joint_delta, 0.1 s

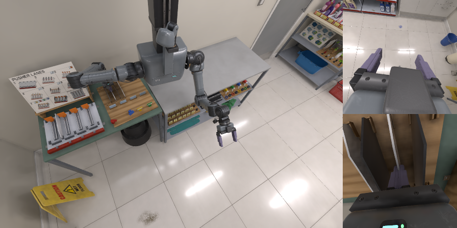R joints -27 95 -127 124 65 -10 -129, -198 -462 904, 0 0 -100, 20 -98 0, 3. L joints 33 2 -9 105 21 -86 -11, 674 219 1147, 78 0 -62, 0 -100 0, 94. Torso joints 458. Base. Camera 851 -274 2075, -46 20 -87, 34 94 4

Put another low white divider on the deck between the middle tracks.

R485517487517519520488497
